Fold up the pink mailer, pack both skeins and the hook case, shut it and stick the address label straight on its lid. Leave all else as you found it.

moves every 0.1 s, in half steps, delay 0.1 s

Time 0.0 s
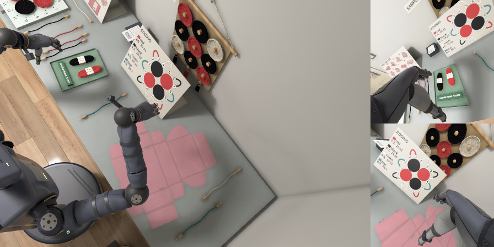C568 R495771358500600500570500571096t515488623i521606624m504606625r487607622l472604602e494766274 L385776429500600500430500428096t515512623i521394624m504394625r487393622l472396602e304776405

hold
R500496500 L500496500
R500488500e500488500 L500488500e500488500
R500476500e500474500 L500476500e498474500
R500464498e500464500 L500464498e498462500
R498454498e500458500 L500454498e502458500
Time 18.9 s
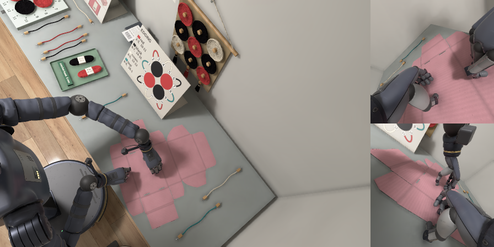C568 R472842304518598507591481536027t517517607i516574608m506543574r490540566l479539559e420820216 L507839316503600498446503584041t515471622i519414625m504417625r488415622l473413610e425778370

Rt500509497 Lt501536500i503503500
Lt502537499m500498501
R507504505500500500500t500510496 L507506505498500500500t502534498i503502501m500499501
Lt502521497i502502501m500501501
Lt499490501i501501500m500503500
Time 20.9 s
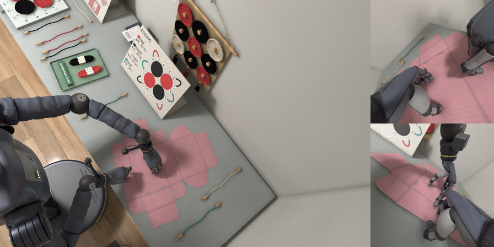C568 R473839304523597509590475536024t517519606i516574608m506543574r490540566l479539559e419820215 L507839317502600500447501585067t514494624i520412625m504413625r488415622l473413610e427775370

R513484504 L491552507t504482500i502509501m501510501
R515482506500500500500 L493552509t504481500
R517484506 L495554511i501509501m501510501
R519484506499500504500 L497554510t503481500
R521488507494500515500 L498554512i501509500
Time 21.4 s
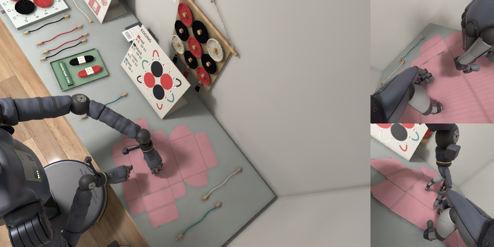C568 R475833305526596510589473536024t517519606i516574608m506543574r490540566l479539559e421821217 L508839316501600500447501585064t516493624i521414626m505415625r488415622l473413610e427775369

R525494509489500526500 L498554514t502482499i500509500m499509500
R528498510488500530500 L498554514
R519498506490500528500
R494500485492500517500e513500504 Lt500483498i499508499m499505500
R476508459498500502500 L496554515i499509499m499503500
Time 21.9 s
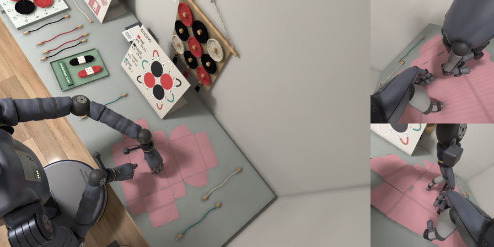C568 R478830306504600502593495537024t517519606i516574608m506543574r490540566l479539559e430822228 L508839316500600500448501585058t517490625i523415626m505420625r488415622l473413610e428775368

R476522429511502474500 Lm499502500
R484530413518502457500 Lt499484499i498510500
R496534424512498470500 Lm499501501
R511534446 Lt498485499m499500501
R517524474
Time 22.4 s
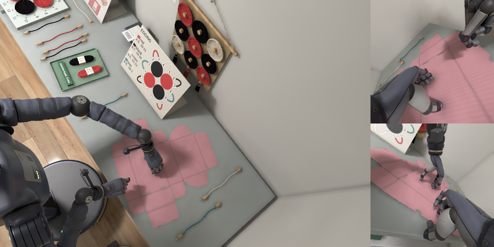C568 R473835288524596510590474536024t517519606i516574608m506543574r490540566l479539559e416814200 L508839316500600500448500585057t516489624i522414625m504419625r488415622l473413610e428775368

R511512494500500500500 Lt499487499i498511500m499499501
Lm499498501
Lt498488499m499497501
Li499512500
Lt498489499m500496501
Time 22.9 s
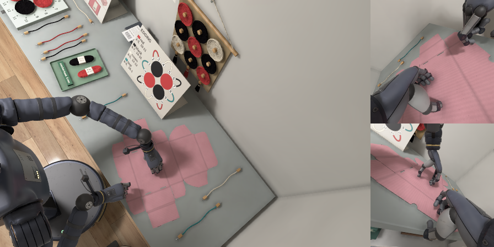C568 R474838285526596510589472536024t517519606i516574608m506543574r490540566l479539559e415810195 L508839316500600500448500585057t516488624i521414625m503419625r488415622l473413610e428775368

R508506503 Lm500495502
R510506503 Lt498490500i499513500
Li498513500m500494502
Lt497491500m500493502
Li498514500
Lt497492500m500492502
R503502526499500504500e510516527 Lm501491502
R494496563497502510500e514542575 Lt497493499i498514499
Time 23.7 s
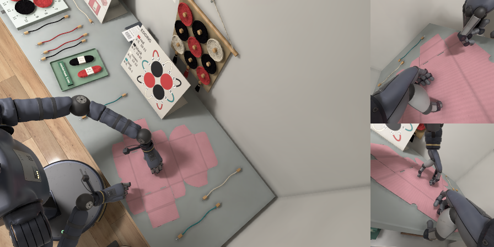C568 R474838285526596510589472536024t517519606i516574608m506543574r490540566l479539559e415811195 L508839316500600500448500585057t516488625i521415626m504419625r488415622l473413610e428775368

R491502586496502513500e510554604 Lm501490501
R490520590495502511500e502544603 Lt497493499i498514499
R495530567 Lm500489501
R506526531 Lt496494500
R511518507500500502500 Lt496495500
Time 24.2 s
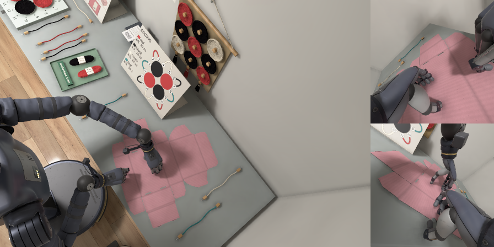C568 R470840304519598507592480535024t516519606i516574608m506543574r490540566l479539559e416821217 L508839316500600499448501585058t516488624i521416625m505416625r488415622l473413610e428775368

R512510500
hold
Lt496495501
Li500512500
R508508503 Lt496496501m499494502
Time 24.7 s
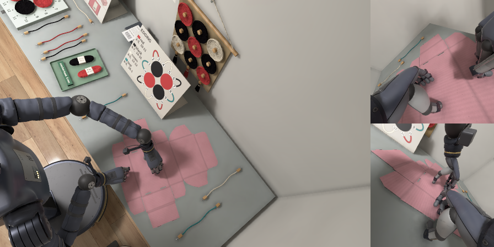C568 R471842304519598507592480535024t516519606i516574608m506543574r490540566l479539559e416821218 L508839316500600499448501585059t515489624i520417625m504414625r488415622l473413610e428775368

R511514505
R515514508 Lm499495502
R519510508 L494554517i500510500m499495502
R523508509 L490554515t495496499i500509499
R528508510 L485554512t495497499m499496501
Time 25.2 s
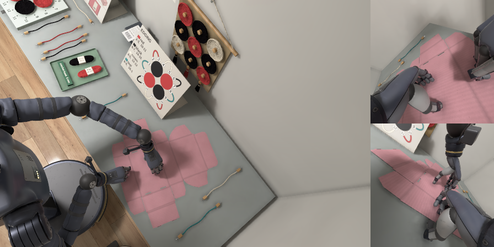C568 R472843305519598507592480535024t516519606i516574608m506543574r490540566l479539559e417821218 L508839316500600500447500585059t515489625i520418626m504414625r488415622l473413610e428775368

R525508509 L483554510i501509499m500497501
Lt497499500m501498502
Rt501503499 Lt499500500i501505500m502500502
Rt501504499 Lt500501501i502503501m502502502
Rt501505499 Lt501502501i502502501m503502502
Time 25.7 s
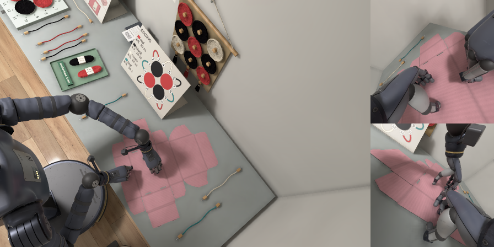C568 R474842306518598507592481535028t516516607i516574608m506543574r490540566l479539559e419822220 L507839316502600500446501584056t512487624i520421625m502412625r488415622l473413610e427775370

Lt502502501i502501501m503503502
Rt502506498 Lt502503500i502500500
Rt502507498 Lt502504500i502498500m503504501
Rt503507498 L489554510t502505500i501497500m503505501
R519508506t503507498 L489554510505502509500t503505501i501496501m503506501
R519504506t503508498 Li501495501
R519502506 Lt504506501i501494501m503507501
R519500508t502509497 Li501493500m502507500
R519498508501502496500 Lt505507500i501492500m502508500
R519494508503502494500t502510496 Lt505508500i501490500
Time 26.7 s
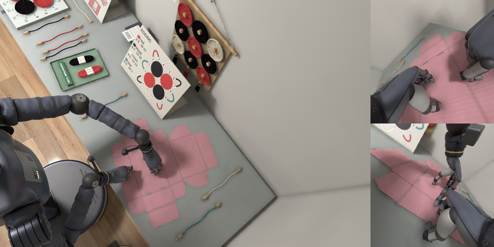C568 R474842305517598507592481535027t517516608i516574608m506543574r490540566l479539559e419822220 L507839316502600501446501584056t513488624i521421625m505413626r488415622l473413610e427775370

R521490509503500492500t502510495 Li501489500
R521486509503500492500 Lt506508501i501488501m501508501
R523484509503502494500t500510495 Lt507509501i501487501
R525482509503502494500t500510495 Li501487501m500508501
R530482510 L489554510t508509500i501486500
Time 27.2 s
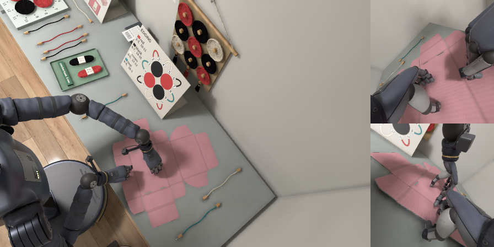C568 R474839306523597508591476535026t519518607i516574608m506543574r490540566l479539559e418821219 L507839316502600501447500585056t512489624i521420625m505415625r488415622l473413610e427775370

R532482510t500509494 L493554509t508508500
R534482510502502498500 L495554509t508507500i502487499
R525486507t497500500 L497554508i502488499m500506500
R521484505497500508500t497494504e527502519 L497554510t507504500m499504500
R521490507493500521500t497493504e539504537 L498554514t507502500
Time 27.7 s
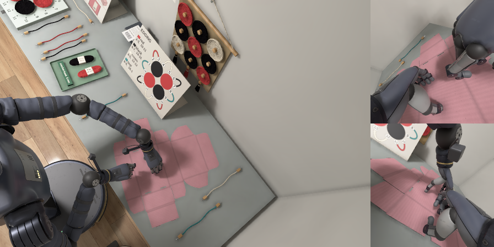C568 R479834308526596510590473534018t519526602i516574608m506543574r490540566l479539559e421822222 L508839316501600500448500585063t515495625i521415625m506419625r488415622l473413610e427775369

R525496509488500528500 L500554514m498502501
R525498509488500532500 Lt506501500m498501501
R507498495491500523500 Lt505500500m498500501
R482504472495500511500 L496552513t504499500i499490500m498499501
R472516443504500487500 Lt503499500i498491500m498498501
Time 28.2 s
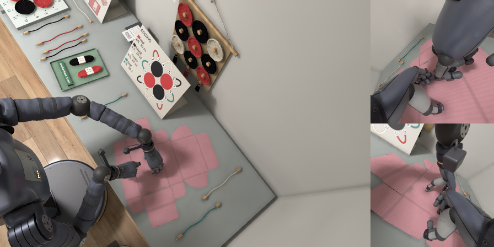C568 R481831308504600502593495535024t516519606i516574608m506543574r490540566l479539559e430822233 L508839317500600500448500586063t517494624i523415625m505420625r488415622l473413610e428775367

R479528418515502462500 Lt503499501m498498502
R491534416515500462500 Lt502499501i497492501m498497502
R505536433508498481500e463452386 Lt502498501i497493501
R515530460503498496500 Lm499496501
R514518484 Li498494500m499496501
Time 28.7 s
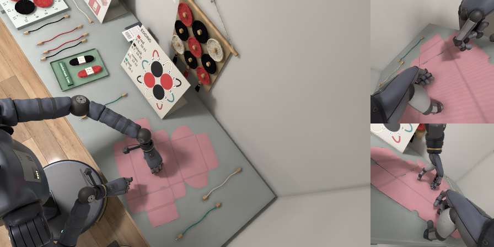C568 R476836289525596509590473534024t516519606i516574608m506543574r490540566l479539559e415815203 L508839317501600500448501585062t516492625i522413626m503418625r488415622l473413610e427775368

L501554508t502498500
Li497495499m500495501
Li497496499
R503502524499502504500 Lt501498500
R494496557497504508500 Lt501497500i497497499m500494501
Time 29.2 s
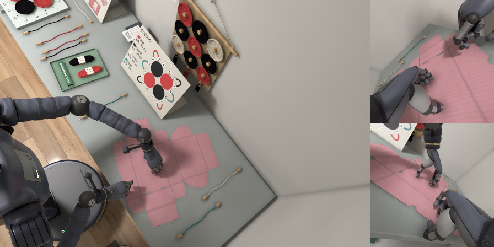C568 R477838287526596510590472534024t516519606i516574608m506543574r490540566l479539559e415813199 L508839317500600500448501585062t516492624i522413625m503418625r488415622l473413610e428775368

R484502579495504511500 Li496497500m500493502
R481520583495502511500 Lt501495500m501492502
R490528562497502508500 L499552510t500495501i497498501
R504526528499500504500 Li497499501m501491502
R511520505e508500499 Lt499495501i497501501
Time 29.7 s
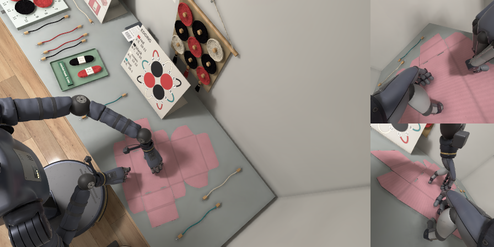C568 R471840305519598506593480532024t516519606i516574608m506543574r490540566l479539559e414822221 L508839317500600500448500585063t517492624i521412625m504418625r488415622l473413610e428775368

hold
Lt499495500i498502500m500491502
Lt499494500i498502500
Li498503500
R510508503 Lt498493500
R512514502 Li498504500m500491502
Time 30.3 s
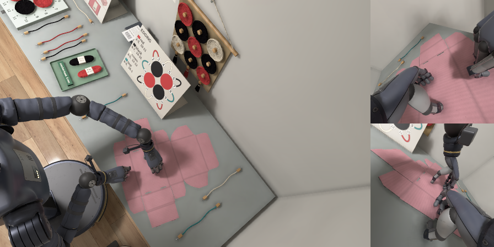C568 R472842305519598506592480533024t516519606i516574608m506543574r490540566l479539559e415822220 L508839317500600500448500585063t516493624i521413625m504416625r488415622l473413610e428775368

R517514504 Lt498492500
R519510506 L497552510i498505501
R525508507 L495552509i499506501
R529508508 L491552507t498492500i499507501m500491503
R525508507 L489554506t498492500
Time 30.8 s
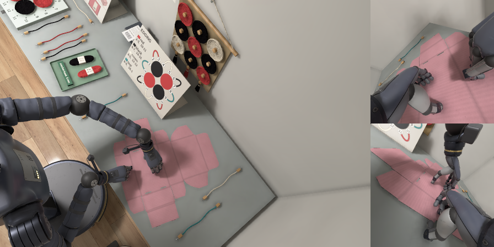C568 R474843306519598507592480533024t516519606i516574608m506543574r490540566l479539559e416822222 L508839317501600500447500585063t515492624i520412625m504416625r488415622l473413610e427775369

Li500509500
Lt500492500i500510500
R519510504t501504499 Li501511500m502492502
Li501511500
Rt501505499 Lt501492500i501512500
Lm502492502
Rt502506499 L491554505i501513499m503492502
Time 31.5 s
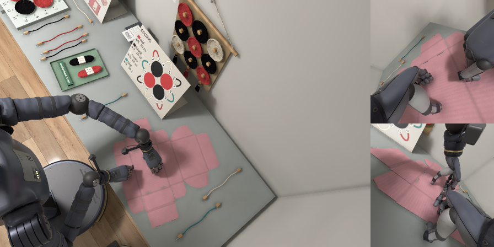C568 R475842306518598506593481533027t516517607i516574608m506543574r490540566l479539559e417822222 L507839317502600501446501584063t514491624i520412625m503415625r488415622l473413610e427775370

R519510506t502506498 L488554504t502492500i502514499
R521508505t502507498
R521504505 Li501510500m503494502
R521502505t502508498
R519502506502502498500 Lt504493501i501507501
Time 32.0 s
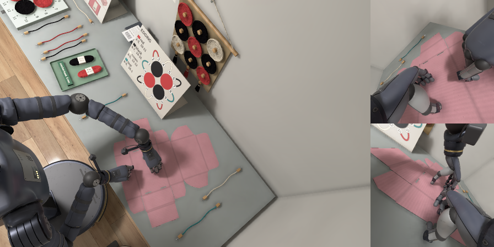C568 R475842306518598506593481533027t517516607i516574608m506543574r490540566l479539559e417822223 L507839317502600501446500584060t513491624i521419625m504413625r488415622l473413610e427775370

R519502506501502496500t502509497 Lm502495503
Rt502510496 Li501505500m501496502
R519502508 Lt505492500
Rt502510495 Li501504500m501497502
Li501503500
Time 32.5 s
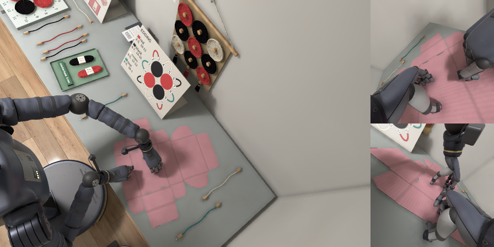C568 R475842306519598506592480532027t517517608i516574608m506543574r490540566l479539559e417822222 L507839317502600501446500584060t513491625i521419625m505413625r488415622l473413610e427775370

R521502507 L488554504t506492500i501502501m500498502
Rt501509495 L484556502t507493500
R523500507 Li501501501m500499502
Rt501508495 Lt508494500m501500502
R523498509502500498500 Li502500500m501501501
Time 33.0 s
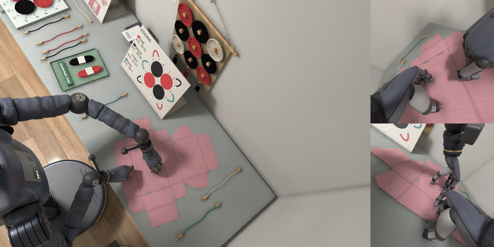C568 R475842306519598506592480533025t519519607i516574608m506543574r490540566l479539559e417822222 L507839317503600501446501584059t513489624i520419626m504412626r488415622l473413610e426776371

Lt509495500m501502501
R523498507t501508494 L486556500t509496500i502499500
R523496507502502498500 Li502499500m501503501
Lt510496500m501504501
R523498509501502496500 Lt510497501i503498501
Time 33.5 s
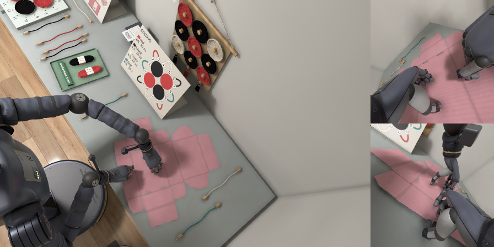C568 R475842306520598507592479533024t520520606i516574608m506543574r490540566l479539559e417822222 L507839317503600501446501584059t513488624i521418625m503412625r488415622l473413610e426776371

Lm502505502
Rt500506495 Lt510498501i502497501m502506501
Lt511498501
Lt511499501i502496501m503507501
Li503495500
R525498509 Lt511500500m502507500
R525494509502502498500 Lt512500500i503494500
R525490509501502496500t500505495 Lt512500500i502494500m502507500
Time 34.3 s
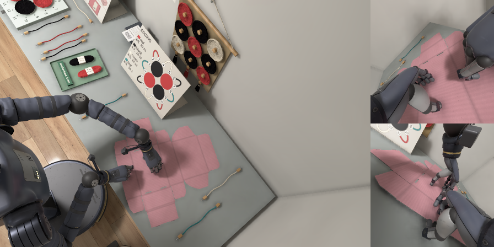C568 R475841306521598507592478533024t520520606i516574608m506543574r490540566l479539559e417822222 L507839317503600501447500585058t514489625i522418625m504414626r488415622l473413610e427775370

R525490509501502494500 Lt512500500
R527490508503500494500t499505496 Lt512501500m501506501
R527490508503500494500 Li501494501
R527490508 Lm500505501
R529490508 Lt510501501i501493501
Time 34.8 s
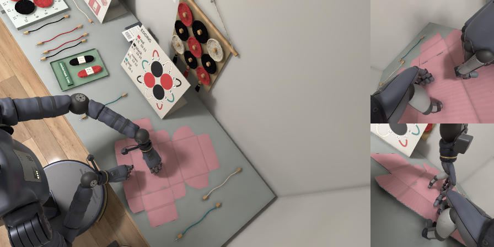C568 R475838307524597509591474533024t520520605i516574608m506543574r490540566l479539559e417822221 L507839317502600501447500585058t516489624i521417625m505416625r488415622l473413610e427775370

R529492508t500504497 Lt507501500
Lm500504500
Lt506502500i502493500
Rt500504498 Lt505502500i503492500
R525506507502502498500t500503498 Lt505503500
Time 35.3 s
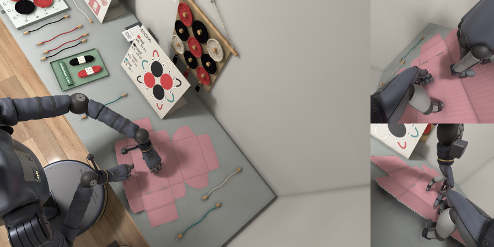C568 R476836307525597509591474533024t520520605i516574608m506543574r490540566l479539559e417822222 L507839317502600500447501585058t518489624i520417625m504417625r488415622l473413610e426776370

R527500508 Lt504503500m500503500
R529494508 Lt503503501
R534486510 Li504491500
R536486511 Lt502503501m500502500
R538490511497502506500 L493556505
